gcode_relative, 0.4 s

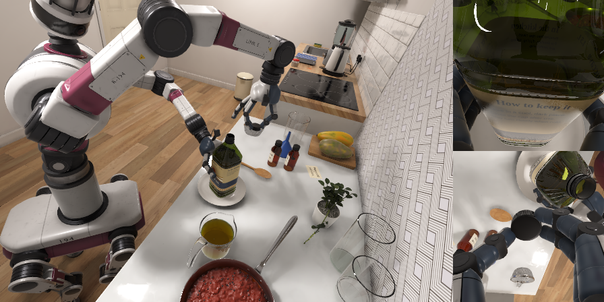R 670 -246 313, -7 2 -100, -88 47 7, 26, tips 0 -24 144, 23 16 146, 0 19 146, -23 78 145. L 583 -237 112, 24 -91 -34, -97 -26 0, 90, tips 0 56 145, 23 -51 146, 0 -51 146, -23 -51 146. Camera 277 -798 683, 38 70 -60, 91 -39 12

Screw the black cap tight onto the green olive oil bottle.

T1 G91 G1 X-66.9 Y10.2 Z0.2 A-0.6 B-3.4 C9.4 S11.1
T2 G91 G1 X0.1 Y0.2 Z0.0 A0.0 B0.0 C0.0 S30.8
T2 M100 (thumb) 0.0 -40.4 -4.9
T2 M100 (index) 0.0 19.8 -1.1
T2 M100 (middle) 0.0 19.7 -1.1
T2 M100 (ring) 0.0 19.7 -1.1
